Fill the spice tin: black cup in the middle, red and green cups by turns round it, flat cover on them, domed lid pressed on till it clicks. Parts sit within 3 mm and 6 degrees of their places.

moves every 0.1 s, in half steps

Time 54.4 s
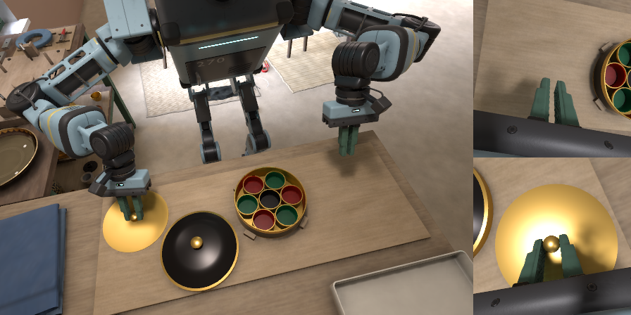C555 R425663317502588452400501498021e358622383 L559637344505588454401500488008e613610417

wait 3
R500496500
R502480500
R508456499
R530434502500496500500e518484474
R554426504500490500500e534484458
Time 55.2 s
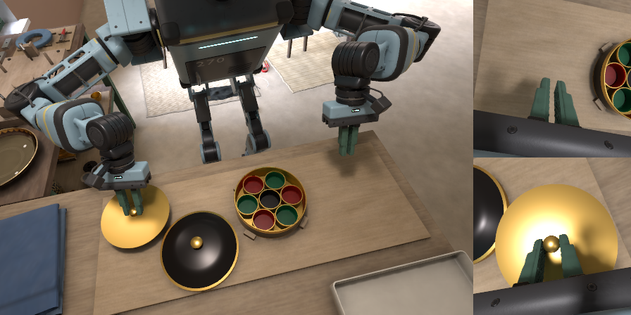C555 R429653317503588452400501496021e360620380 L559637344505588454401500488008e613610417

R580438507500482500500
R600460508500476500500
R610480510500474500500
R612492510500476500500
R611498512500476500500
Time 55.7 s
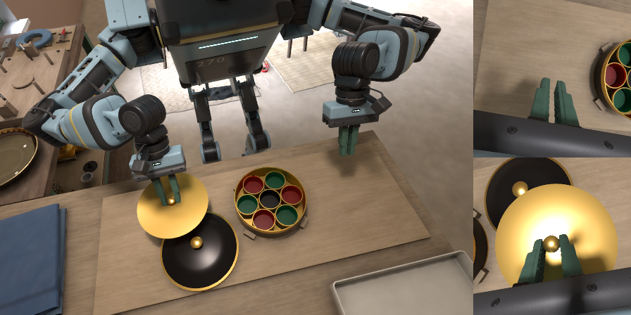C555 R457645320513588454403501474021e377622365 L559637344505589454401500488008e613610417

R613498512500476498500e579504457
R612500510500476498500
R610498510498476498500
R611498512498476500500
R611500512500478500500
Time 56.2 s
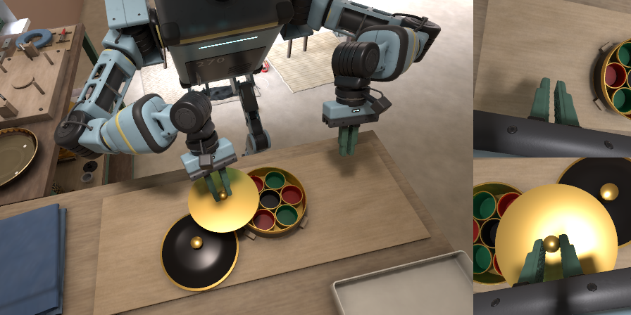C555 R487645322523588458412501453021e400623355 L559637344505589454401500488008e613610417

R609502512500480500500
R604504511498482500500
R589506511498482498500
R570510508500482498500
R544510506500484500500
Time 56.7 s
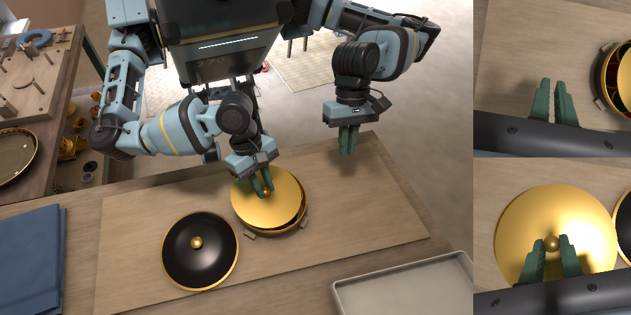C555 R511647325530588463421501439021e421623352 L559637344505589454401500488008e613610417

R522508503500488500500
R508504501
hold
hold
hold
R500504500
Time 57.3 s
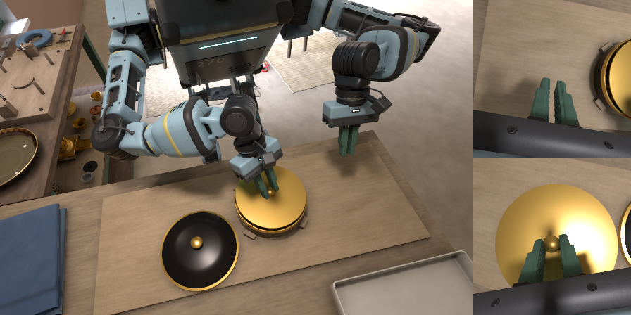C555 R513648325532588464423501436021e422624352 L559637344505588454401500488008e613610417

R500510500
R500514500
R500514500
R500514500
R500514500
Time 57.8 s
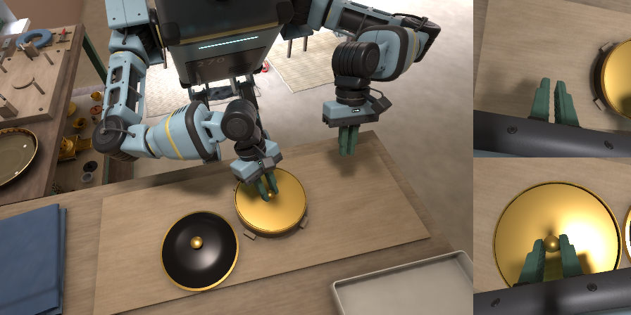C555 R513652325532588464423501436021e422626353 L559637344505589454401500488008e613610417

R500512500
R498510500
hold
hold
hold
R500500500500500500523
